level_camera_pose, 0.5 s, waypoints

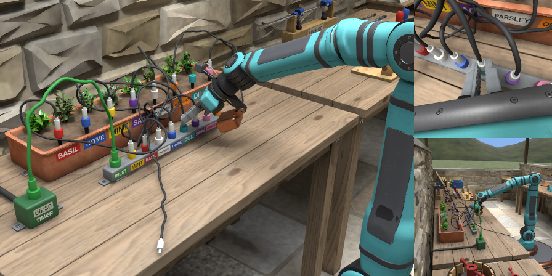R -56 646 1375, -70 70 14, 19 0 98, 10. Camera 1527, 0 46 89, 100 -1 0
R486662594430570514519500598010

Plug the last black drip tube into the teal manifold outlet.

R485668594434574512519501598000
